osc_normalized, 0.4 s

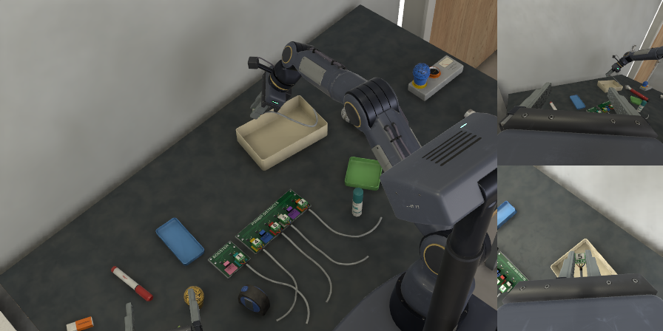R 719 -290 145, 40 37 -84, 67 -74 -1, 19. L 395 292 323, 80 -59 -9, -58 -81 6, 110. Base. Camera -221 543 1531, 47 -39 -79, -72 -69 -8

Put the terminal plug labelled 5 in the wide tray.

[0.008, 0.007, -0.290, -0.033, 0.021, 0.004, 0.83, 0.000, 0.000, 0.000, 0.000, 0.000, 0.000, -1.00, 0.000, 0.000, 0.000]
